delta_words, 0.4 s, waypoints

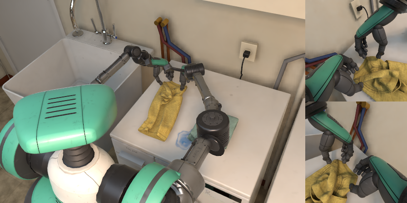R 49 929 1006, -21 97 10, 13 -7 99, 33, tips 15 23 124, 21 71 125, 4 71 125, -13 72 122, -28 74 110. L -25 935 1047, 16 97 -16, -86 6 -50, 34, tips 15 -22 124, 21 -71 125, 4 -72 125, -13 -72 122, -27 -74 110. Base. Camera 1831, -6 71 70, 100 9 0

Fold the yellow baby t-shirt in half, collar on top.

R left 1 down 26 cw 1 open 1t500500500i500500500m500500500r501500500l500499500 L down 25 tipaway 0 close 1t500500500i500500500m500500500r500500500l500500500 B500500500
